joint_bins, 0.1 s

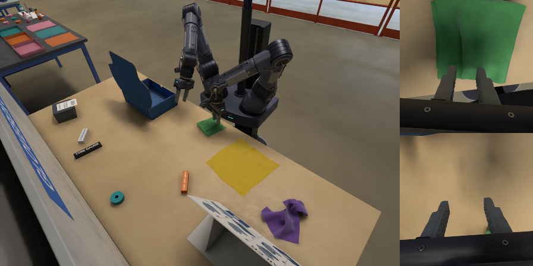R joints -56 5 -29 123 -41 46 146, 395 -139 920, 42 -4 -91, -90 9 -42, 49. L joints -2 25 34 118 -36 58 40, 344 74 844, 1 0 -100, -33 -94 0, 28. Torso joints 390. Base. Camera 1095 649 1675, -52 -49 -70, -64 77 -6

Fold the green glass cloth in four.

128 128 128 128 128 128 128 113 128 129 127 129 127 127 129 64 128 128 128 128
